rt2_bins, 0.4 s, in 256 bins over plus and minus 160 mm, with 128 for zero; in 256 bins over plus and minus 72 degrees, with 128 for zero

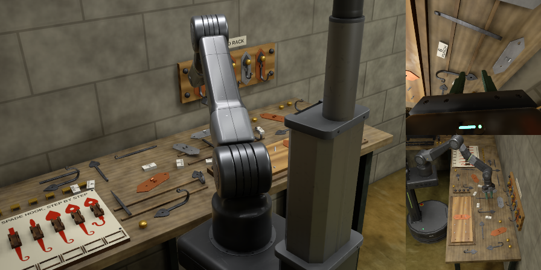R 596 -472 900, 5 -27 -96, 96 26 -2, 38. Base. Camera -518 598 1572, 69 -58 -43, -66 -75 -5

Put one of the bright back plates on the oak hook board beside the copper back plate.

0 201 151 113 124 113 93 166 128 128 128
